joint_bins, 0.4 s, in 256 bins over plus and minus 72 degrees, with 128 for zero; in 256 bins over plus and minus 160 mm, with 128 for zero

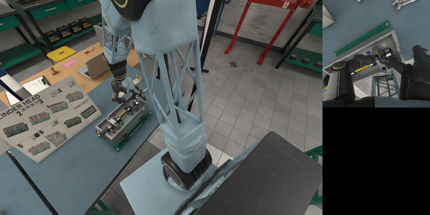R joints -4 14 -5 126 2 40 101, 549 -8 149, -1 0 -100, -24 -97 0, 12, tips 0 -19 158, 30 104 172, 0 17 161, -30 103 172. Torso joints 477. Base. Camera -1 158 780, 48 -37 -79, -61 -79 0

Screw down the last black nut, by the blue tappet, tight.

139 128 140 128 123 128 65 21 128 128 128 128 138 120 128 128 128 128 137 121 128 128 128 128
